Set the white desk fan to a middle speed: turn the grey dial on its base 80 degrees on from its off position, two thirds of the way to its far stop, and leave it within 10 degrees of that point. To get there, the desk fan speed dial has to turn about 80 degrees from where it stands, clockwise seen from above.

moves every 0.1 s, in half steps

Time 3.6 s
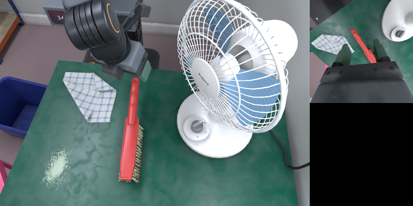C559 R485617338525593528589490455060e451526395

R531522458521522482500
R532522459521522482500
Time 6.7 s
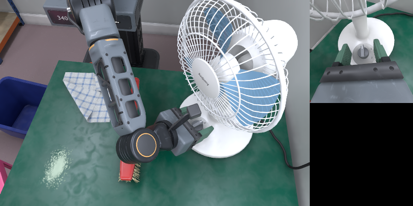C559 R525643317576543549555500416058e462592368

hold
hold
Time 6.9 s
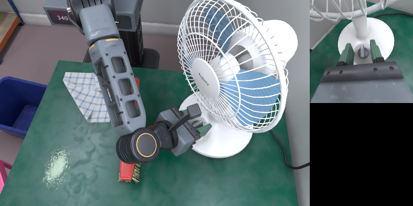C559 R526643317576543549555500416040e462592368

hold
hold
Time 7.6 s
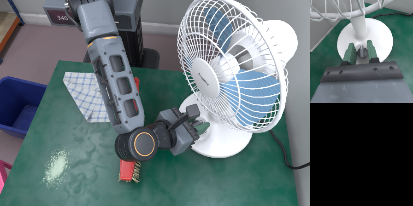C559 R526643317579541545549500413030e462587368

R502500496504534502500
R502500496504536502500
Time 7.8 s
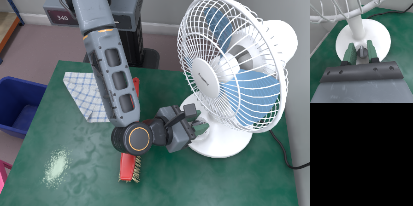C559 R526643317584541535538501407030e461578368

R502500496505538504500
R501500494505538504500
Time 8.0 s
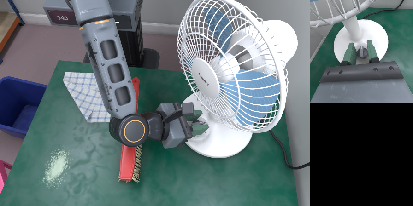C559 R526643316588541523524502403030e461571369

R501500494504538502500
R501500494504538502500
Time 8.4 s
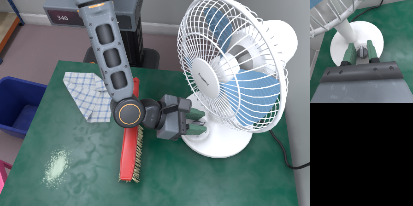C559 R526643316590543498496504400030e462560372

R501498494504538499500
R501498494503538498500
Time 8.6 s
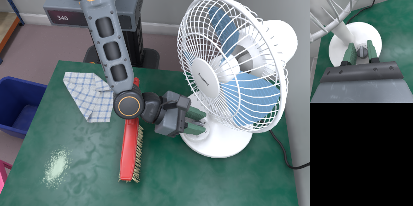C559 R526643315589543485481505402030e462557374

R501498494503538498500
R501498494502536496500
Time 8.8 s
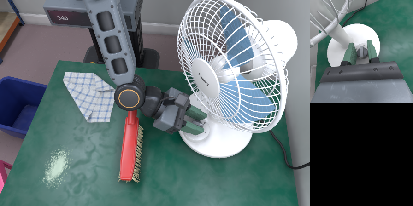C559 R526643315587543476471505405030e464554376

R501498494500536493500
R499498496499536491500
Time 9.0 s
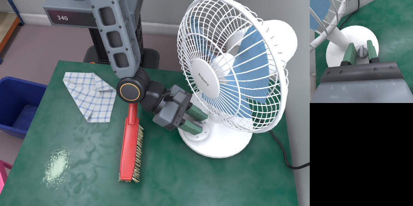C559 R525643314582542461455506411030e465552378

R499496496497536490500
R499496496496532488500
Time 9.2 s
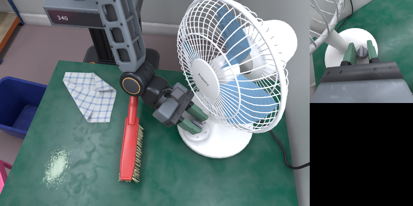C559 R525643314577539449443506418030e467551379

R500498497495528489500
R500498497497518492500
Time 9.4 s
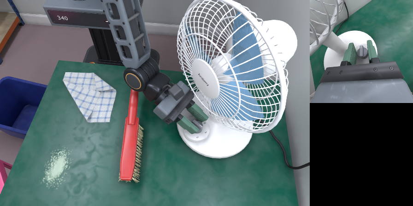C559 R525643314572536440434506425030e470551381

hold
hold
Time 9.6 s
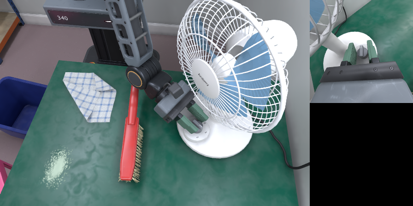C559 R525643314570535438432506427030e470551381

hold
hold
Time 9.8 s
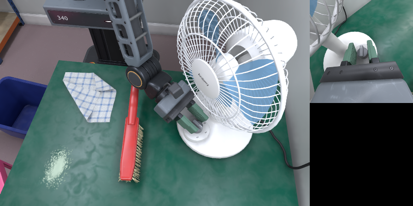C559 R525643314570535438432506427030e470551381

hold
R500498497500500497526
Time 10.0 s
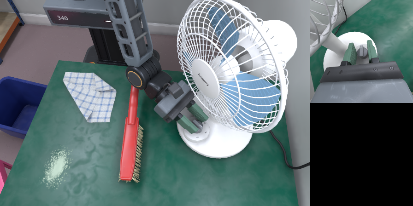C559 R525643314570535438432506427030e470551381

hold
hold
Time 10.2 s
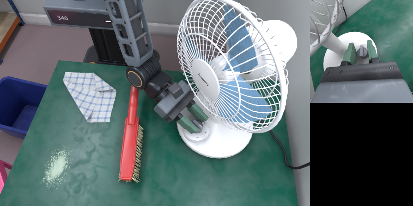C559 R525643314570535438432506427030e470551381

hold
R502500499
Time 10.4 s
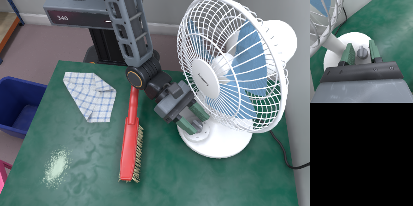C559 R525643314570534438432507427039e470551381

hold
hold
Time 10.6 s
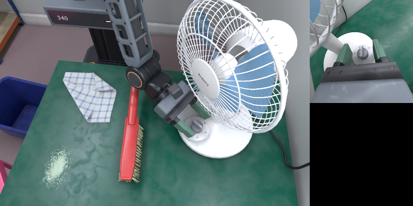C559 R525643314571534438432507427056e470551381

hold
R492494503500496500500
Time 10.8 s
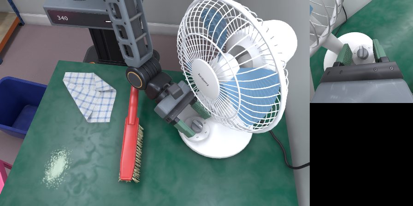C559 R525643314571534438432507427056e470551381

R479486505500490503500
R463478510500482507500
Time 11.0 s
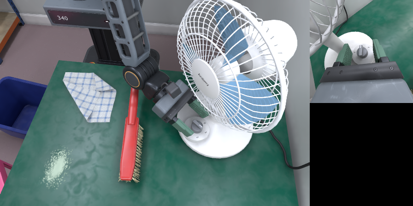C559 R523642314572535441435506424056e468550381

R451470514500474510500
R440464516501470512500
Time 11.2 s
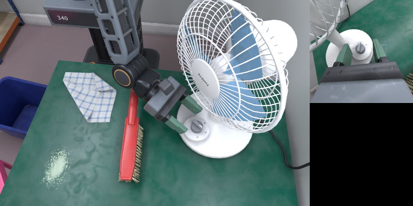C559 R518639316576537447442504419056e463546381

R439462518501468512500
R437462519501468512500
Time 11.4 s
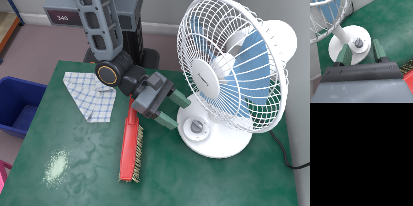C559 R511634318580541457452502413056e457541381

R437462519501468512500
R443464517501470512500
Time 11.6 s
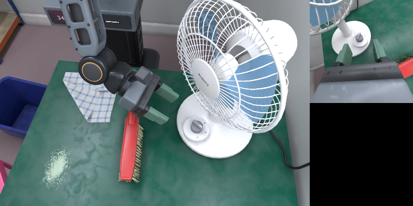C559 R504630320583544466462501408056e451537383

R451470514501474509500
R467480509502482506500
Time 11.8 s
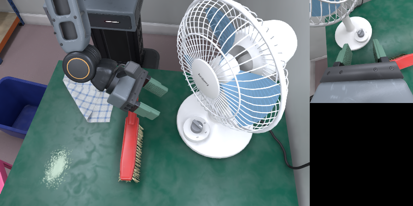C559 R499627322584548475471500404056e447535384

R486492505
R498498501
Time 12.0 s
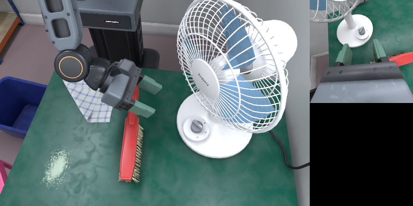C559 R497626322584549478474500403056e446534385

hold
hold
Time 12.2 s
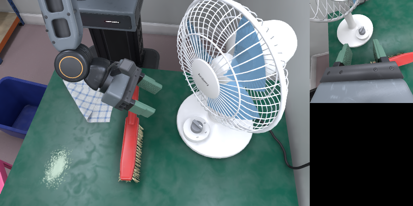C559 R497626322585549478475500403056e446534385

hold
hold
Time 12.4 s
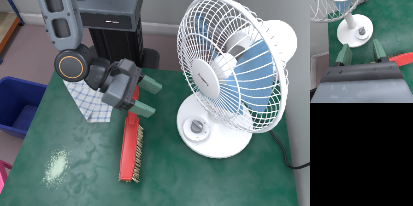C559 R497626322585549478475500403056e446534385

hold
hold
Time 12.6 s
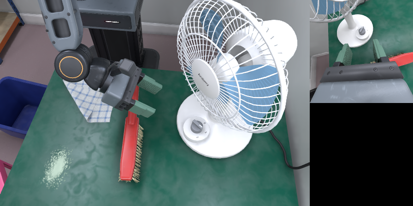C559 R497626322585549478474500403056e446534385

hold
hold
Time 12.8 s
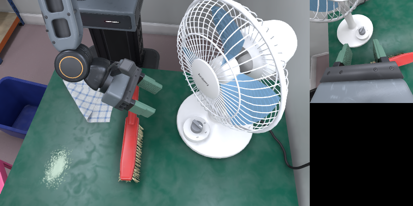C559 R497626322585549478474500403056e446534385

hold
hold
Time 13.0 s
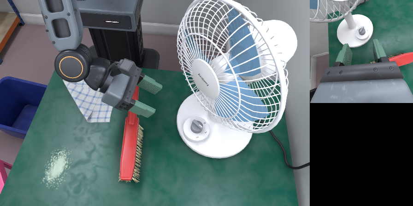C559 R497626322585549478474500403056e446534385

hold
hold
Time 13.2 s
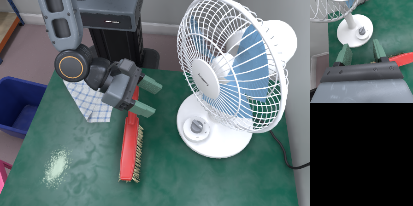C559 R497626322585549478474500403056e446534385

hold
hold
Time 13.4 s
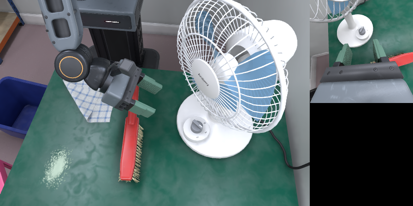C559 R497626322585549478474500403056e446534385

hold
hold
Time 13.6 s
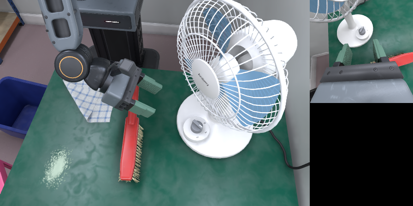C559 R497626322585549478474500403056e446534385

hold
hold
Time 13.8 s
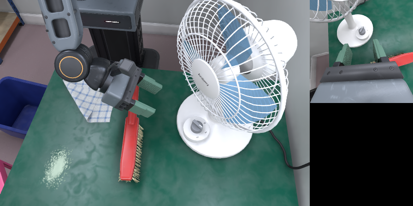C559 R497626322585549478474500403056e446534385

hold
hold
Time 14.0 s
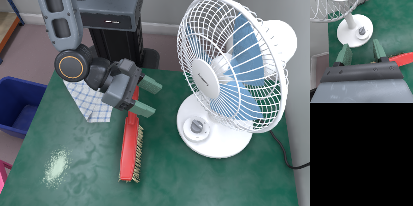C559 R497626322585549478474500403056e446534385

hold
hold
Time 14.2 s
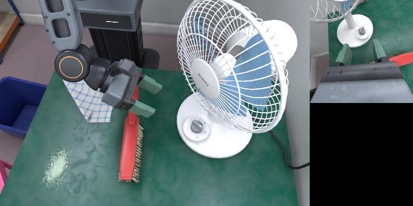C559 R497626322585549478474500403056e446534385

hold
hold
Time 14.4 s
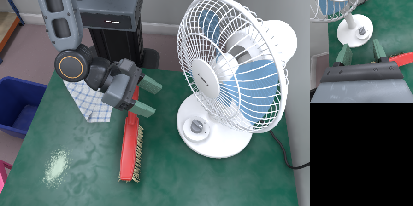C559 R497626322585549478474500403056e446534385

hold
hold
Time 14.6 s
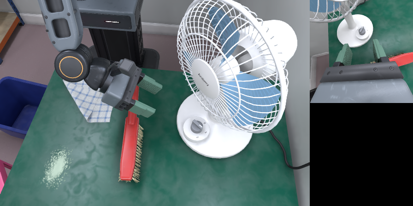C559 R497626322585549478474500403056e446534385

hold
hold
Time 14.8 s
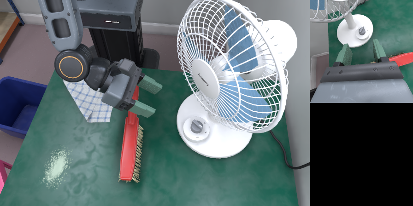C559 R497626322585549478474500403056e446534385

hold
hold
